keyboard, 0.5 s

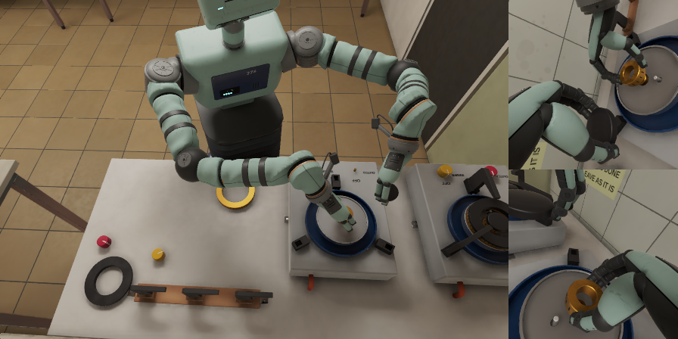R 211 729 298, 38 90 19, 45 0 -89, 40, tips 12 11 104, 18 64 105, 4 64 105. L 305 657 330, 25 95 -16, 54 0 84, 45, tips 13 -9 105, 18 -66 105, 4 -67 105. Base. Camera 1673, -3 85 52, 100 4 0

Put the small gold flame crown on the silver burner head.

R> d2 f23 k1 j2 x14 L> d1 x15
